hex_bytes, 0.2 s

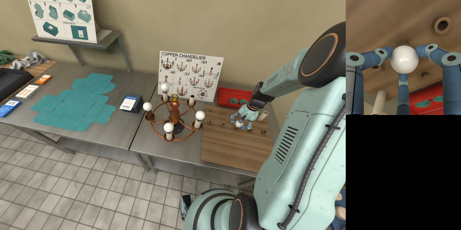R 393 629 395, 0 100 -1, -23 1 97, 38, tips 0 -26 146, 25 15 146, -22 13 146. Base. Head -4 54. Camera 1547, 0 81 59, 100 0 0

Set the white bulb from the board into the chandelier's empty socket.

800800800800800800D5F8008008008008008007F880580C800800800800800
